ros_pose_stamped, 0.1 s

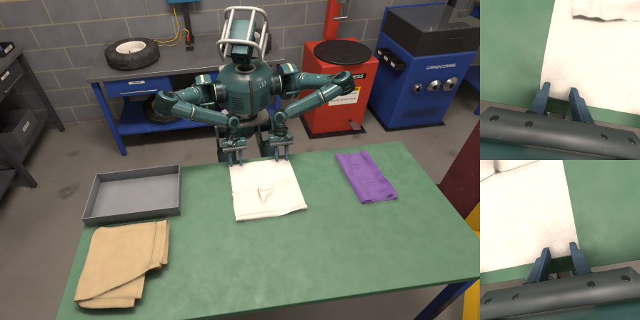R 343 -123 838, 34 -1 -94, -6 -100 -1, 35. L 361 96 837, 36 -3 -93, -7 -100 0, 36. Base. Camera 1357 -256 1823, -72 11 -69, 19 98 -5
right_pose: {position: {x: 0.3429, y: -0.1235, z: 0.8379}, orientation: {x: -0.984, y: 0.030, z: -0.173, w: 0.001}}
right_gripper: {position: 0.0352}
left_pose: {position: {x: 0.3609, y: 0.0957, z: 0.8370}, orientation: {x: 0.983, y: -0.036, z: 0.181, w: 0.007}}
left_gripper: {position: 0.0356}
base: {forward: 0.0000, left: 0.0000, turn_left: 0.000}

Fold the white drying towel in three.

right_pose: {position: {x: 0.3439, y: -0.1232, z: 0.8349}, orientation: {x: -0.984, y: 0.029, z: -0.173, w: 0.001}}
left_pose: {position: {x: 0.3615, y: 0.0954, z: 0.8355}, orientation: {x: 0.983, y: -0.036, z: 0.181, w: 0.007}}
base: {forward: 0.0001, left: 0.0000, turn_left: 0.000}
